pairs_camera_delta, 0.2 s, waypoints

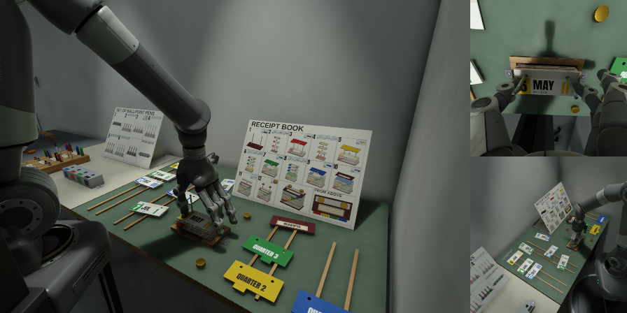R -102 164 670, 2 94 34, 84 16 -51, 94, tips 0 -61 176, 30 95 176, 0 56 178, -30 95 176. Base. Camera 449, -3 -94 -35

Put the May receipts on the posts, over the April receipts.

position x=+0 y=+0 z=+0 rotation rx=+0.1 ry=+0.0 rz=-0.1 grip=-15 thumb thumb_x=+0 thumb_y=+10 thumb_z=+1 index index_x=+0 index_y=-1 index_z=+0 middle middle_x=+0 middle_y=-17 middle_z=-1 ring ring_x=+0 ring_y=-1 ring_z=+0 | base forward=+0 left=+0 turn_left=+0.0
